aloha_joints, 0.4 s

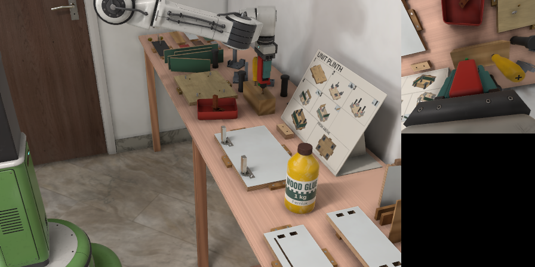R joints 14 72 -94 81 73 -83 71, 893 222 146, 0 1 -100, 3 100 1, 46. Torso joints 553. Camera 204 -1327 864, 23 83 -51, 96 -28 -3
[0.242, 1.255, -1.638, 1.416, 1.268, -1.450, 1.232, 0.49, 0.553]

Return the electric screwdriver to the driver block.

[0.241, 1.246, -1.641, 1.410, 1.260, -1.443, 1.228, 0.77, 0.553]
